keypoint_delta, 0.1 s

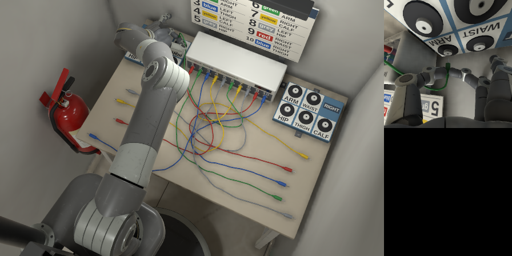R -93 1393 912, 55 71 44, -62 0 78, 4, tips 0 -15 158, 30 102 173, 0 12 161, -30 94 177. Base. Camera 1470, -3 93 36, 100 3 0

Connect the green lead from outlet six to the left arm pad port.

R497505499502496505507496498t500509495i500495502m500486492r500500500 B500500500
